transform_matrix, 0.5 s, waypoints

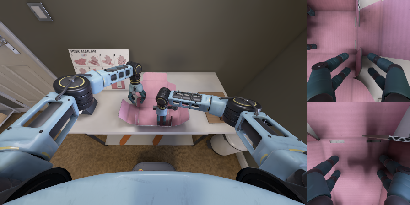R 442 -49 16, 0 0 -100, -100 4 0, 84, tips 19 -49 131, 19 51 131, -19 49 130, -19 -50 131. L 536 110 76, -25 1 -97, 3 100 0, 39, tips 19 26 131, 19 -29 131, -19 -27 131, -19 29 131. Base. Head 0 55. Camera 124 1 639, 57 0 -82, 0 -100 0
right matrix: -0.043 -0.999 0.003 0.442 -0.999 0.043 0.000 -0.049 -0.001 -0.003 -1.000 0.016; gripper: 0.084; thumb: 0.019 -0.049 0.131; index: 0.019 0.051 0.131; middle: -0.019 0.049 0.130; ring: -0.019 -0.050 0.131
left matrix: -0.967 0.032 -0.254 0.536 0.031 0.999 0.008 0.110 0.254 0.000 -0.967 0.076; gripper: 0.039; thumb: 0.019 0.026 0.131; index: 0.019 -0.029 0.131; middle: -0.019 -0.027 0.131; ring: -0.019 0.029 0.131
base: 0.000 0.000 0.000
head: 0.000 0.962

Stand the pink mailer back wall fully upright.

right matrix: -0.046 -0.999 -0.003 0.441 -0.999 0.046 0.001 -0.050 -0.001 0.003 -1.000 0.008; gripper: 0.081; thumb: 0.019 -0.048 0.131; index: 0.019 0.049 0.131; middle: -0.019 0.048 0.131; ring: -0.019 -0.048 0.131
left matrix: -0.966 0.031 -0.257 0.537 0.029 0.999 0.012 0.109 0.257 0.004 -0.966 0.062; gripper: 0.022; thumb: 0.019 0.017 0.131; index: 0.019 -0.020 0.131; middle: -0.019 -0.018 0.131; ring: -0.019 0.018 0.131
head: -0.003 0.961
